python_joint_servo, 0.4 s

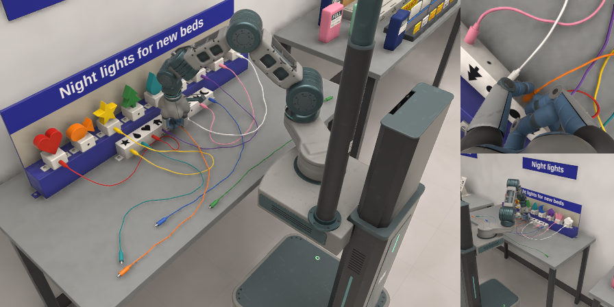R joints 33 -68 37 96 16 43 -70, 596 94 32, 16 -13 -98, -4 99 -14, 3, tips 0 -21 157, -16 0 128, 0 1 146, 22 0 96. Torso joints 574. Base. Camera -391 924 1056, 49 -56 -67, -75 -66 0
arm.servo_j([0.584, -1.185, 0.644, 1.673, 0.275, 0.751, -1.213])
arm.gripper.move(0.003)
arm.move_thumb(0.000, -0.021, 0.157)
arm.move_index(-0.016, 0.000, 0.128)
arm.move_middle(0.000, 0.001, 0.146)
arm.move_ring(0.022, 0.000, 0.096)
torso.move(0.574)
base.move(0.000, 0.000, 0.000)

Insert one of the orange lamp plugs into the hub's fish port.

arm.servo_j([0.584, -1.186, 0.643, 1.674, 0.275, 0.751, -1.214])
arm.gripper.move(0.002)
arm.move_thumb(0.000, -0.030, 0.154)
arm.move_index(-0.017, 0.000, 0.127)
arm.move_middle(0.000, -0.011, 0.137)
arm.move_ring(0.023, 0.000, 0.099)
